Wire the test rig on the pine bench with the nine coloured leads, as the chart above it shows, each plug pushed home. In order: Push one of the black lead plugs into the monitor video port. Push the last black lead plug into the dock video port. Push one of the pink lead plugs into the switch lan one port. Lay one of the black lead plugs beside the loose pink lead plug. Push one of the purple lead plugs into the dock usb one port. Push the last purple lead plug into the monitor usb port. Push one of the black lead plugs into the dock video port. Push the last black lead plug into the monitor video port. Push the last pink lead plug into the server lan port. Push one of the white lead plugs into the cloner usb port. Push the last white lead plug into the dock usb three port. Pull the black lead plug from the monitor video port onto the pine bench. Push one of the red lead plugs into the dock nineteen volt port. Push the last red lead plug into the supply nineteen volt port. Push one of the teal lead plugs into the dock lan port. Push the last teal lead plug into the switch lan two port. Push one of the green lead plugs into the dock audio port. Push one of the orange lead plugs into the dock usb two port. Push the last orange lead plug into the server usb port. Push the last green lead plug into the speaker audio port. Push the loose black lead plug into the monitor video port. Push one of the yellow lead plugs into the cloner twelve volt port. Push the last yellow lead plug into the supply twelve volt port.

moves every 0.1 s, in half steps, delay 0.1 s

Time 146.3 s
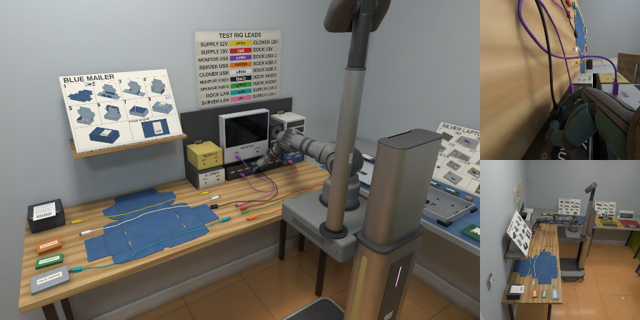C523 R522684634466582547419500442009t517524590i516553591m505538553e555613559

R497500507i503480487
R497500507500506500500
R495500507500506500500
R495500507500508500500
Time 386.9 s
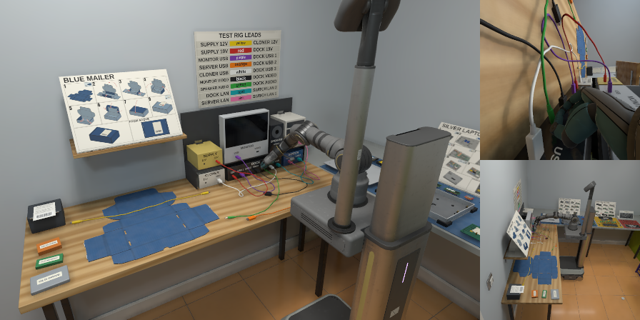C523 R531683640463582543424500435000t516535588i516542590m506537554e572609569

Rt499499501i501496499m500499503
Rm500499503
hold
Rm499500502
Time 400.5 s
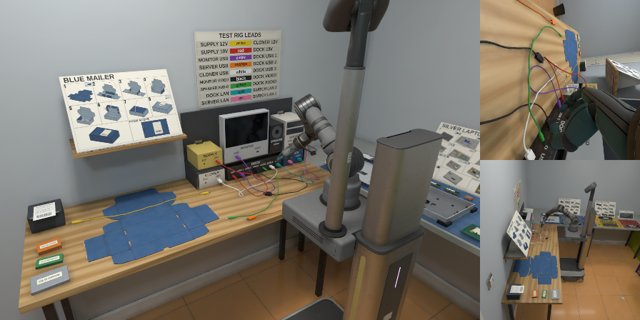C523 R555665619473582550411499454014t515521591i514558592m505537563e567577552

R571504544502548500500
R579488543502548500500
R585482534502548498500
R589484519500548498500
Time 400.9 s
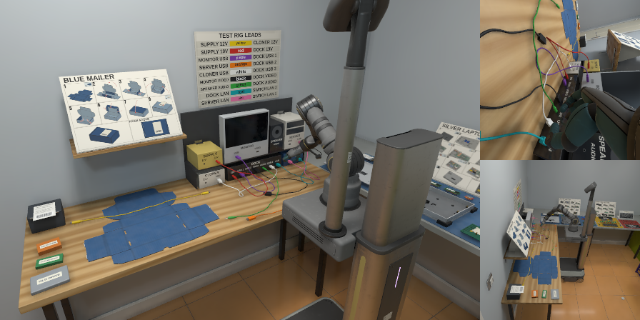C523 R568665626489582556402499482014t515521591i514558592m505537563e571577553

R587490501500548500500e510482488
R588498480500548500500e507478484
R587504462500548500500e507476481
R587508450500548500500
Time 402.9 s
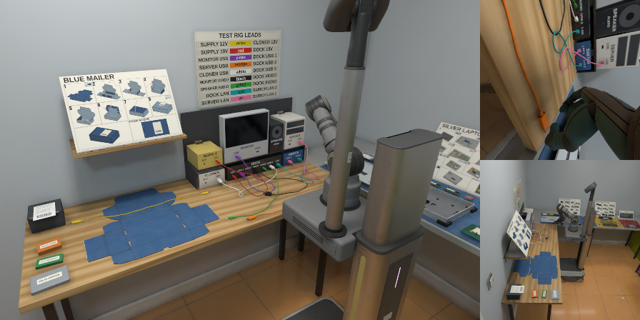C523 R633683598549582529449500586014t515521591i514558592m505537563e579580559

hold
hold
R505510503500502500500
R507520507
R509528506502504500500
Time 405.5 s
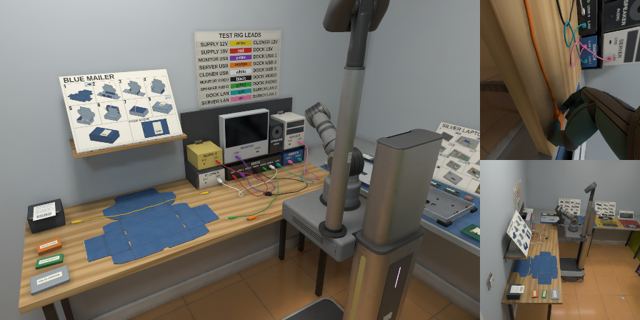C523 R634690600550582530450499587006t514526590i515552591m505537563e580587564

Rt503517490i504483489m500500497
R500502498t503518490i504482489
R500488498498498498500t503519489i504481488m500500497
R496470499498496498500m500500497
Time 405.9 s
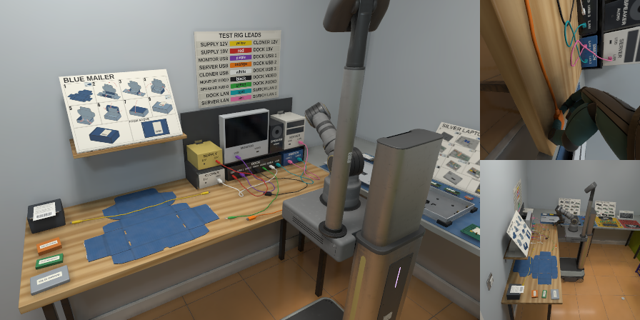C523 R634691600550582529450499587004t514527590i515552591m505537560e580587564

R483454505500488500500t503518489i504482489e488462476
R465450510500480500500t502514492i503486492m500500497
R442450516500470500500t501510495i502490495
R427452521500464500500t501508496i502491496m500500498
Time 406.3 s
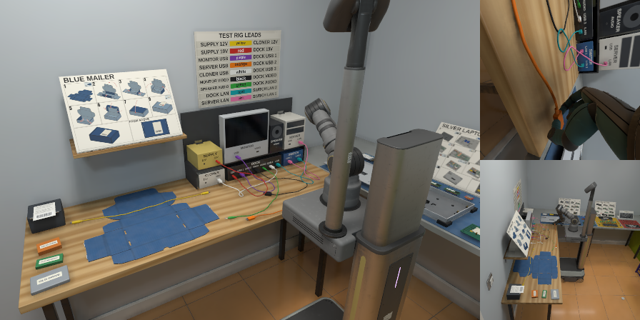C523 R630683600547582533443500582004t515527590i515552591m505537556e578580559

R415456523500458500500m500500498
R413460526500454500500t500510495i501490495m500500498
R411466524500452500500
R413472524500452500500m500501499
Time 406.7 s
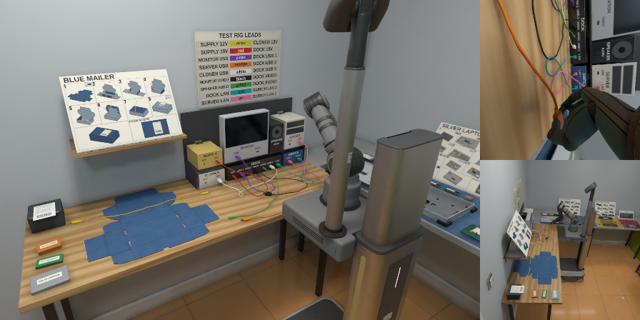C523 R615675605538581544424500565004t515527590i515551591m505537554e575573552

R418480519500454500500t501509495i502491495m500501499
R424486518500454502500e488496492
R427492515498454502500e488504500
R427496515498452500500
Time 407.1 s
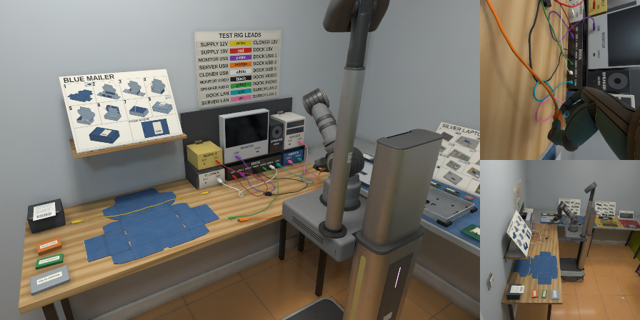C523 R600672608524581553409500542005t515527590i515551591m505538553e573571549

R425500513500452500500
R425500513500452500500
R425502513500454502500
R426502515500454500500
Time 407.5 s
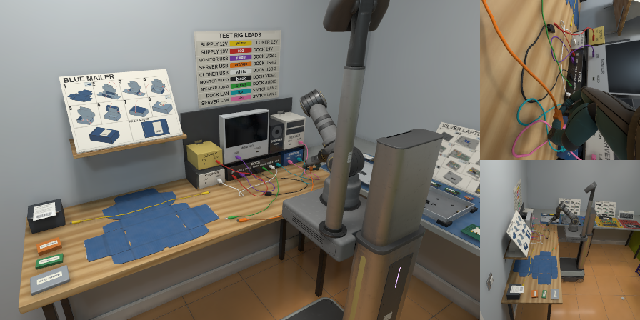C523 R587672611508582557401500513005t515527590i515551591m505538553e571573550

R426504515500454500500
R426504517500454500500
R428504519498458502500
R429504521498462502500
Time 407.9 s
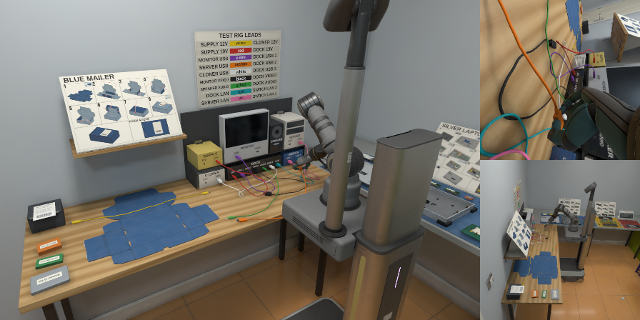C523 R573672614492582557401500485005t515527590i515551591m505538553e568576552

R427506525500466500500
R422510530500470500500
R417512535500476500500e476538512
R415514537500478502500e476542512
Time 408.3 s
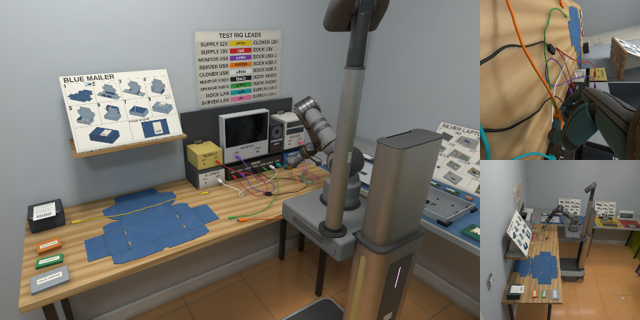C523 R559674618480582554406500465005t515527590i515551591m505538553e566581554

R416514539500480502500
R418514539502482500500t501511495i502489494
R416514529500484500500t501513493i502487492
R413512515502488500500t502515492i503485491
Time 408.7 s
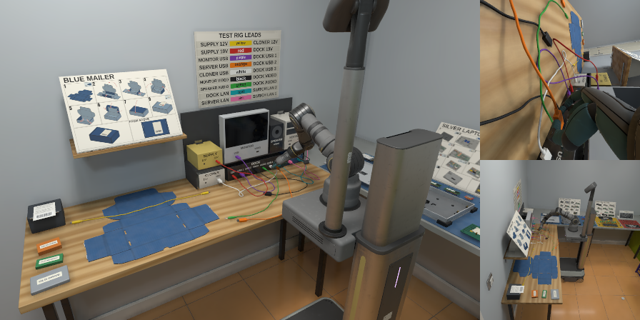C523 R544677625474582551411500454005t515527590i516551591m505538553e562589556

R411510500500492502500t502517490i501484489
R410508486t502516491i500484490
R415510477500498500500t502512494i502488493m500501499
R420512476t502509496i501491495
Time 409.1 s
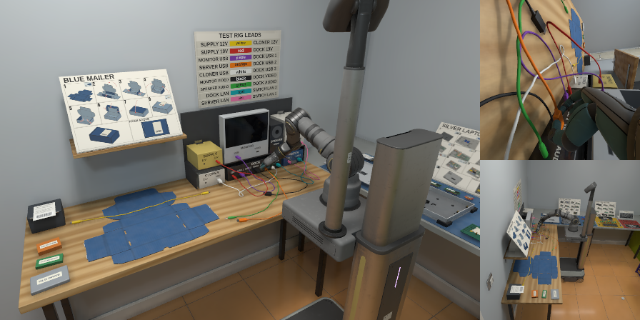C523 R528679625471582549413499450005t514527590i516551592m505538553e557591554

R436516481
R453520488
R471524495
R482522499
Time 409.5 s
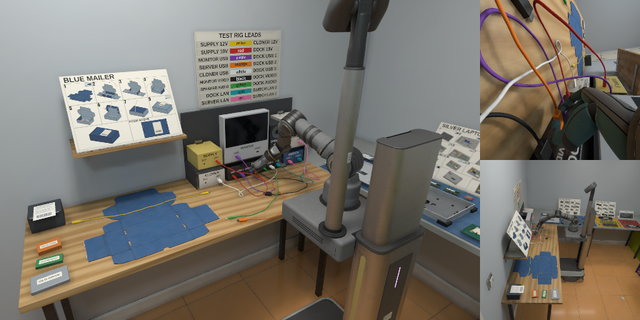C523 R517682622471582549414500450006t515527590i516551591m505539552e554593553

R490516500
hold
hold
hold
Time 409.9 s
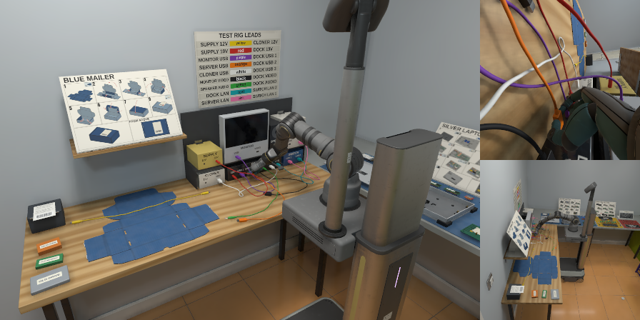C523 R515684621471582550414500450006t515527590i516551591m505539552e554595553

hold
R497498507
R492498514500498500500
R491498518
R491500518
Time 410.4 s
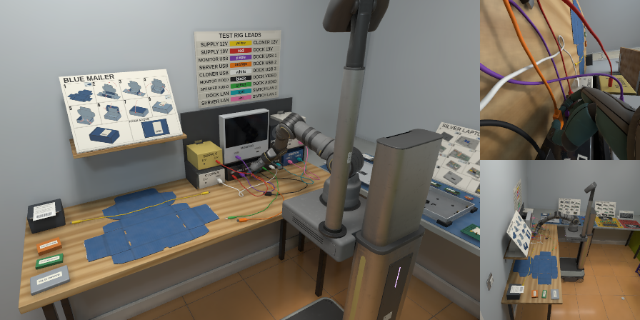C523 R514684623471582549414500449006t515527590i516551591m505539552e554597554

R493500516
R494500511
R495498509
Rt500511494i501489494m500499501
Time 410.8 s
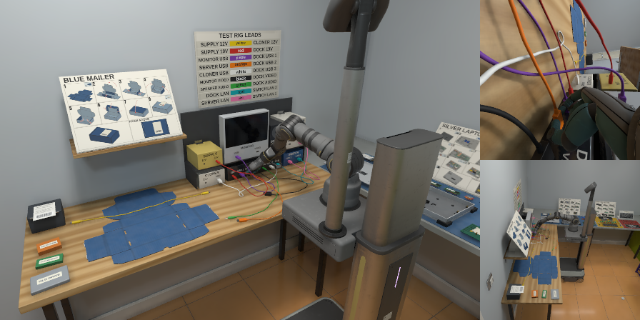C523 R513684625471582549414500449006t516527590i516551591m505539552e554598555

Rt500513493i502488493
Rt500515492i503486492
Rt501517491i503484490
Rt501519489i501482488
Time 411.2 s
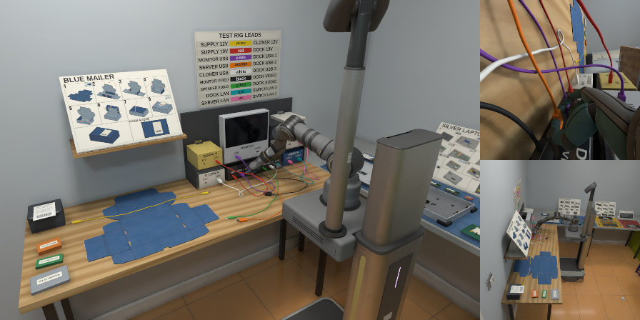C523 R513684625471582549414500449005t515527590i516551591m505538553e554599555

Rt502520488i504482487
Ri503482487
hold
hold
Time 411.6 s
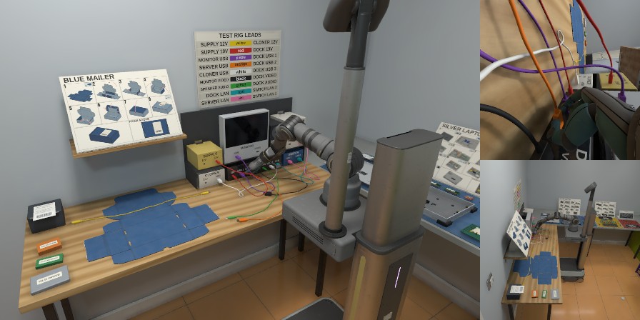C523 R513684625471582549414500449005t516527590i516551591m505538553e554599555

R499500504500498500500
R499500506500496500500
R497500509500494500500
R496500511500494502500
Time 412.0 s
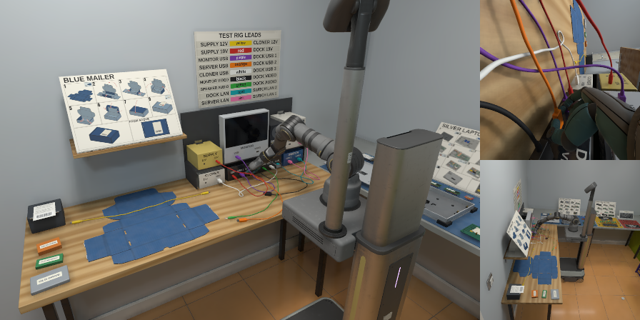C523 R513684625470582549415500447005t516527590i516551591m505538553e554599555

R494500513500494502500
R495500515502494500500
R493500516502494500500
R491500516
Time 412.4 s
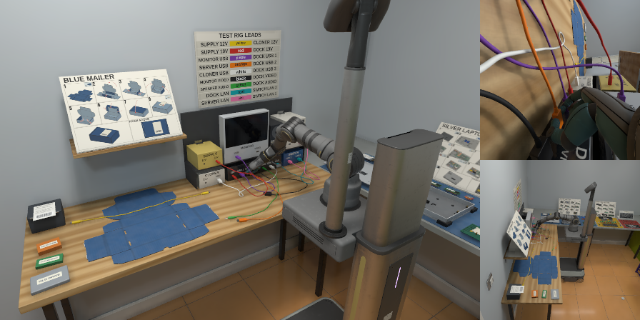C523 R512684626468582548417500444005t518527590i516551591m505538553e555601556

R491500516500498500500
R491500516500498500500
hold
R496500511500498502500
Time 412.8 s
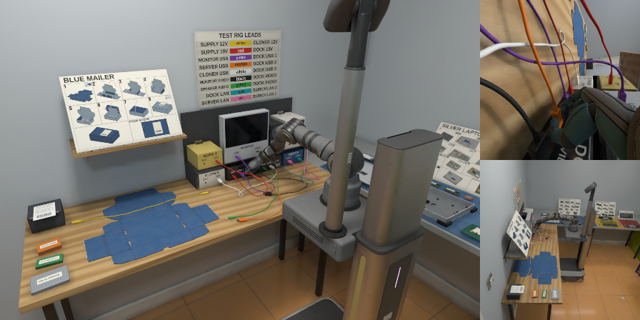C523 R512684627467582547418500443005t518527590i516551591m505538553e556603557

hold
Rt498520488
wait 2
R497500507
R498500502t499519489i503482488
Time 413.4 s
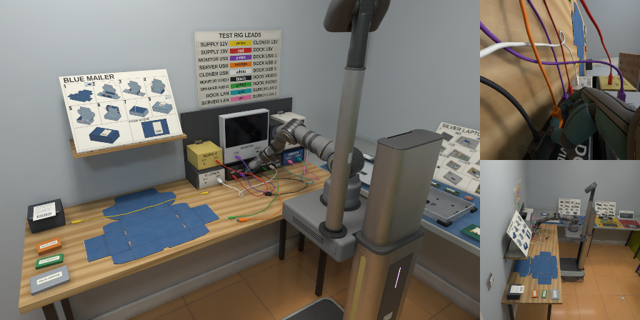C523 R512684627467582547418500442005t518527590i516551591m505538553e556603557

R500500500t498509495i501490495
R502500498t501500500i500499500
Rt500499500i500501500
R502500500t501498500i501502500
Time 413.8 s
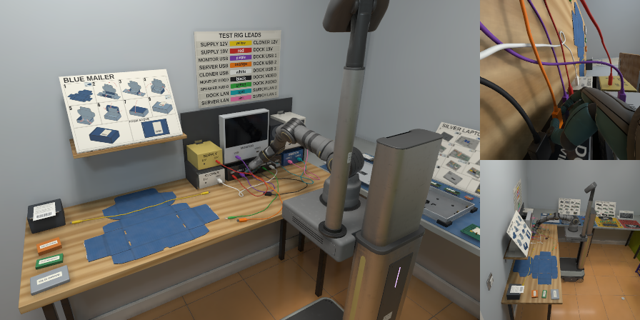C523 R512684627466581547418500442006t518526590i515551591m505538553e556602557

Rt500497500i500503500
Rt500496500i500504500
Rt498494501i499505500m500499504
Rt497494501m500499506
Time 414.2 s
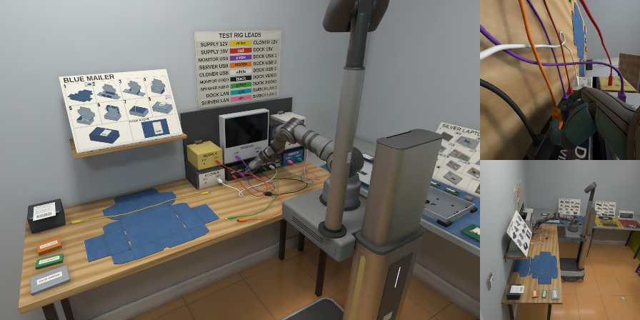C523 R511684627466581547418500442010t517524590i515556591m505537554e555602557

Rt496494501i499502500m500499506
Rt496494501m500500505
Rt496494501m500500504
R507490503t496493501
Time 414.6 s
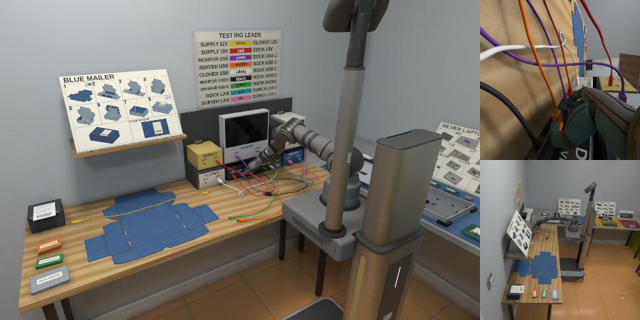C523 R511684627466582547418500442011t515523590i514557591m505536561e555602557

R508476499i499502501
R513456494t497493501
R515442483t500498500i500501500
R525430469t501503500i500499500
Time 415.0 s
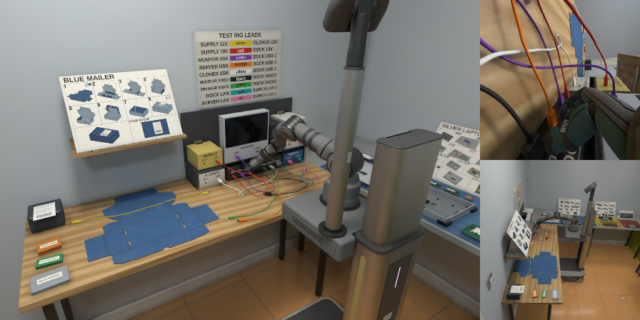C523 R513678626466581547418500442018t512517591i514559592m505536562e555596555

R541428454t502504500e497422458
R557430441e503414451
R567432429
R569436429
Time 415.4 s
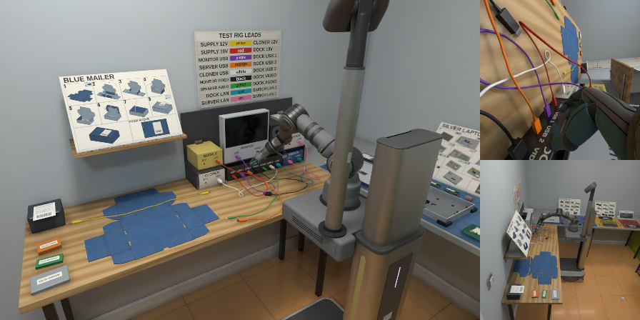C523 R522666616466581548418500443014t514520591i514558592m505536562e556582547

R563442432
R550454448
R536468463
R521482480
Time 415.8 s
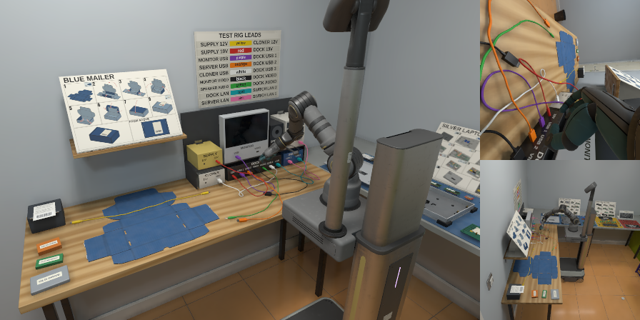C523 R531657606466581548418500442014t514520591i514558592m505536562e561570539

R510492490
R504498497
hold
hold
B500499500
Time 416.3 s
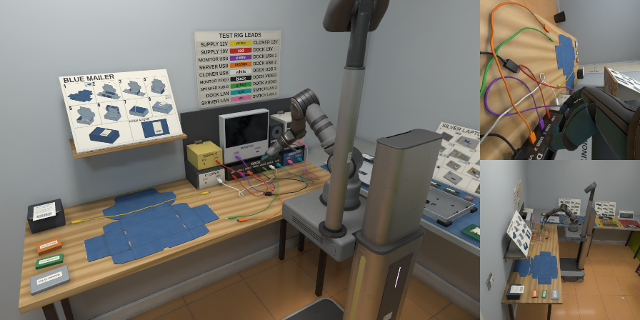C523 R532656605466581547418500442014t514520591i514558592m505536562e561569538

B500490500
B500475500
B500458500
B501447500
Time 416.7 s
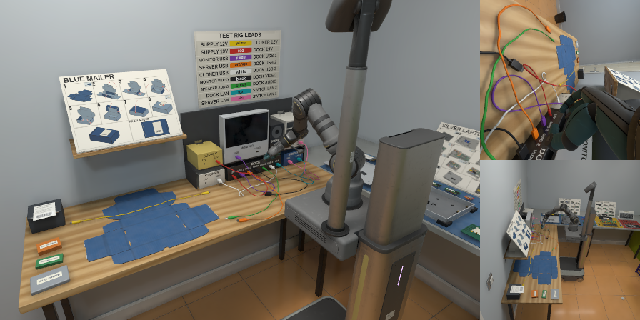C523 R539656609467581547418500442014t514520591i514558592m505536562e569569543

B501442500
B501445500
B500453500
B500468501
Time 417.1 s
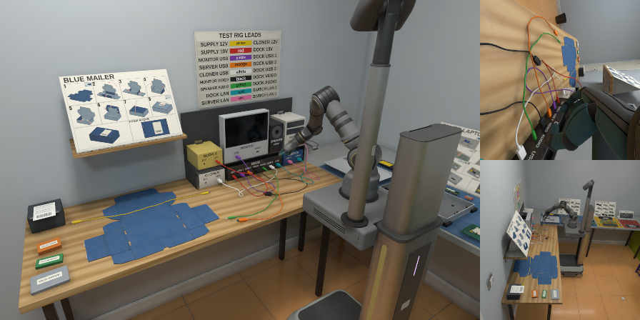C523 R559656620466581547418499442014t514520591i514558592m505536562e587569554

B500484501
hold
hold
hold
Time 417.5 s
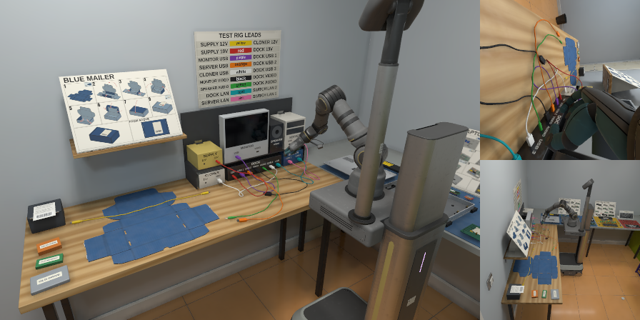C523 R561657622466581547418500442014t514520591i514558592m505536562e591569556

hold
R499506496496504501500i500501500
R496516489492510503500
R492530475487518506500
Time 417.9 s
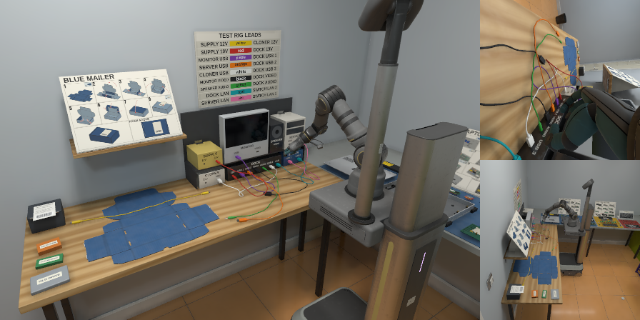C523 R561658621467582546417498444014t514521591i514558592m505536562e590569556

R488538466483524507500
R480542455477528508500
R473538450475530510500
R464532447473534511500
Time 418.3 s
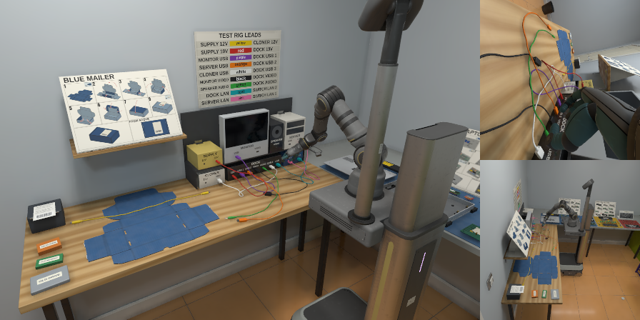C523 R558665614469586541410488459014t514521591i514559592m505536562e589569555

R458522447473534511500
R449510444472536511500
R445500445472534511500
R439492444472536511500
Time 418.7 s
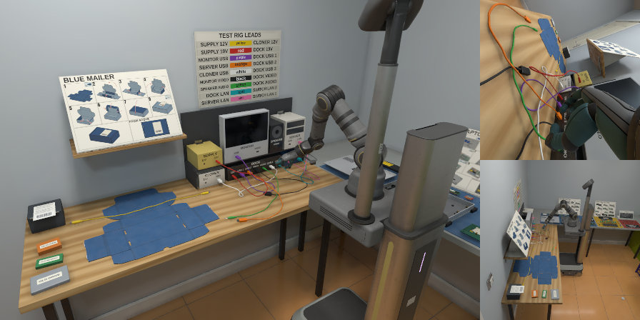C523 R549668604472590533405476482014t514521591i514559592m505536562e589567551

R437488444473534511500
R437486442473536511500e501480457
R440486439473534511500e501482457
R444490437472536511500
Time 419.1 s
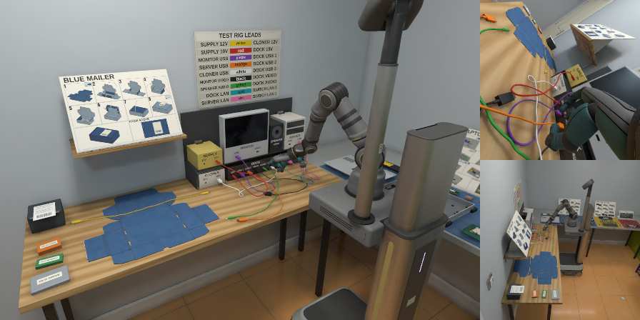C523 R538666593472593523405469507014t514521591i514559592m505536562e589563543

R448492436472534511500
R454496433473536511500
R457498430473534511500
R462500425473534511500
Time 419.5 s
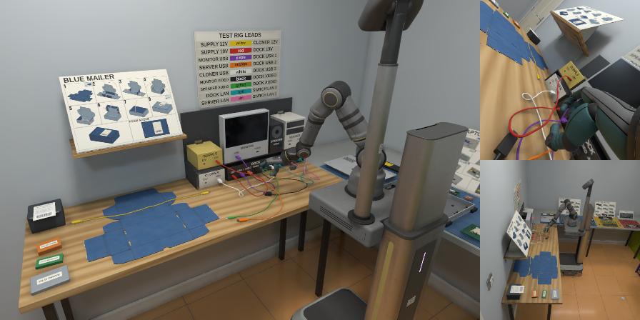C523 R529665581469594514412467533014t514521591i514559592m505536562e589561537

R466502425473534511500
R470506422473536511500
R473508419473536511500
R477510417472536511500
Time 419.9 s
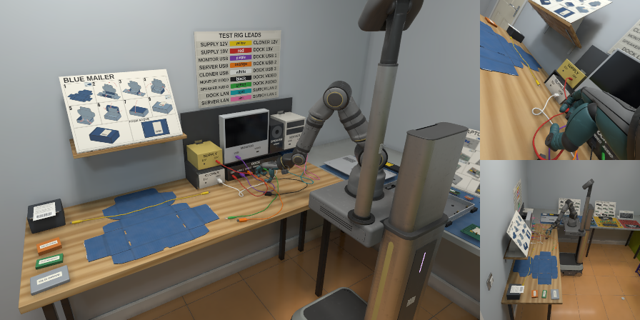C523 R524666567465594505424469556014t514521591i514559592m505536562e588561530

R479510416472536513500
R479510418472536513500
R479512418473536511500
R477510417473534511500
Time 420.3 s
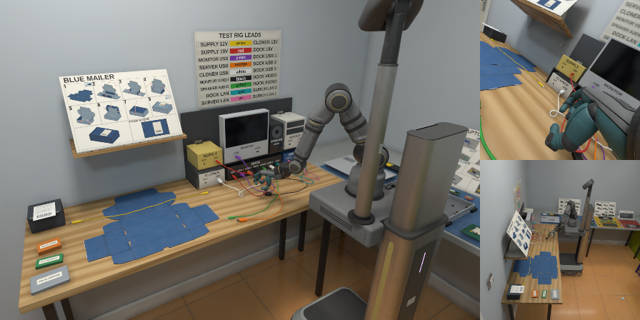C523 R519668551459591498440475576014t514521591i514559592m505536562e586561522

R477512417473536511500e489512447
R479516418472536511500
R478520423472536511500
R478534431473534511500
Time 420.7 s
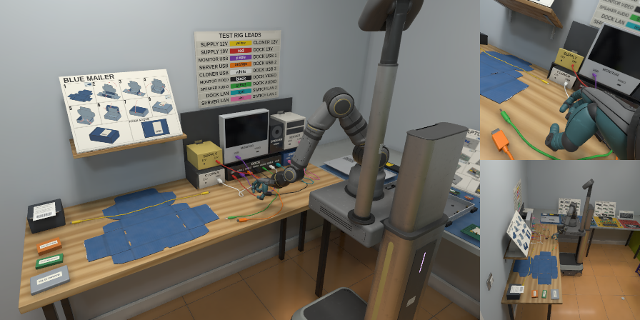C523 R515670536452587492460486590014t514521591i514559592m505536562e584564514

R475546441475532510500
R478552455479528508500
R480550467481522507500
R489544482487516504500
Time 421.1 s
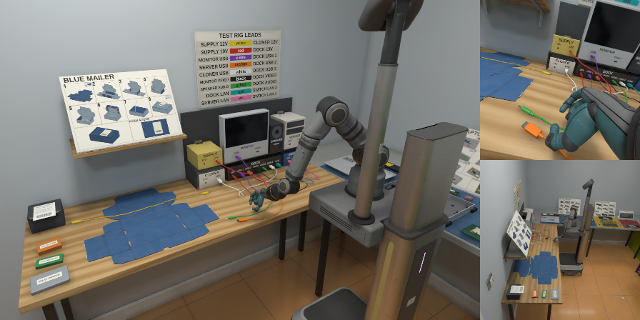C523 R511679527445583490477497597014t514521591i514559592m505536562e577571509

R495536493
R500522500496504501500
R500510502
hold
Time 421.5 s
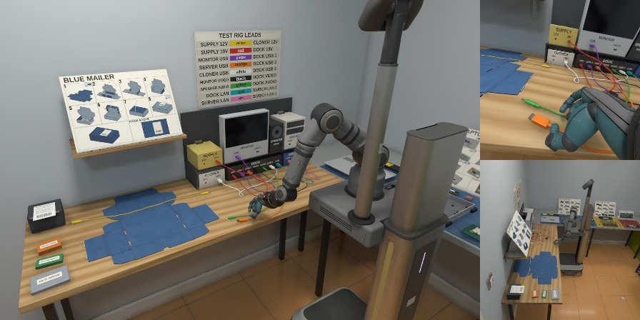C523 R510684526444582489481500598014t514521591i514559592m505536562e574575508

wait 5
R501498504
hold
hold
hold
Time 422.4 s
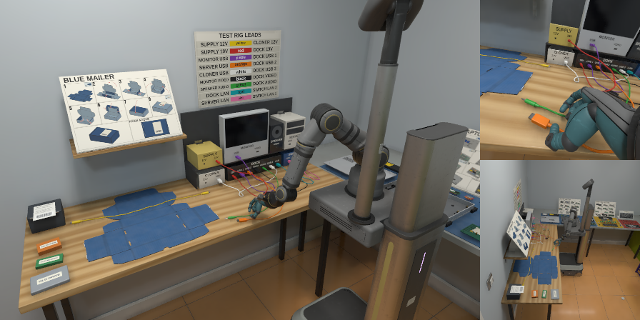C523 R510684526444582489481500598014t514521591i514559592m505536562e574575508

R490506500
R479514496500502502500
R471522495
R473528495
